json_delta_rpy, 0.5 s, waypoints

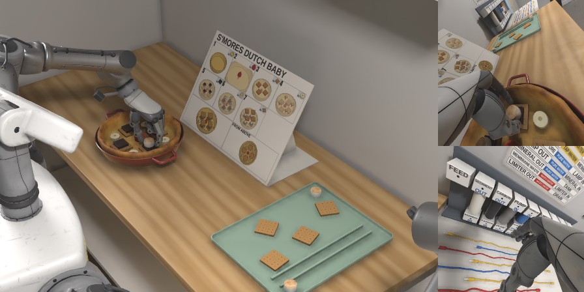R 713 -408 238, 0 0 -100, 97 -26 0, 104, tips 9 -10 133, 25 112 135, 7 113 135, -11 113 131. L 524 593 50, 0 0 -100, -60 80 0, 21, tips 14 -25 134, 16 -77 135, 7 -47 80, -11 -44 71. Base. Camera -81 -942 1163, 39 72 -57, 87 -48 -1

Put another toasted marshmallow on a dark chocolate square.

{"right": {"position": {"x": -0.2, "y": 0.3, "z": 0.3}, "rotation": {"roll": 0.1, "pitch": 0.0, "yaw": 0.0}}, "left": {"position": {"x": 22.9, "y": -44.4, "z": 46.7}, "rotation": {"roll": 0.0, "pitch": 0.0, "yaw": 0.3}, "grip": 0.19, "thumb": {"thumb_x": -0.5, "thumb_y": -0.3, "thumb_z": 0.0}, "index": {"index_x": 0.3, "index_y": 0.6, "index_z": 0.0}, "middle": {"middle_x": -0.1, "middle_y": -0.3, "middle_z": -0.1}, "ring": {"ring_x": 0.0, "ring_y": -0.3, "ring_z": -0.7}}}
